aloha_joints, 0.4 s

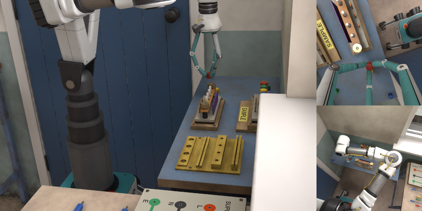R joints 108 26 -99 122 97 -81 -36, 477 14 93, 0 1 -100, -65 76 0, 15, tips 0 -13 199, 13 7 200, -12 7 200. Torso joints 280. Base. Camera 668 -1287 569, -25 88 -41, 97 25 -7
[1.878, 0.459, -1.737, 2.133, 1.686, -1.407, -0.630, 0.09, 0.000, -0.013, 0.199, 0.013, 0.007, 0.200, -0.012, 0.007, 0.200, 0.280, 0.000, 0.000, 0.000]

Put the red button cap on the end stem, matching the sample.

[1.925, 0.661, -1.738, 2.180, 1.733, -1.456, -0.741, 0.00, 0.000, -0.008, 0.198, 0.003, 0.002, 0.196, -0.003, 0.002, 0.197, 0.281, 0.000, 0.000, 0.000]
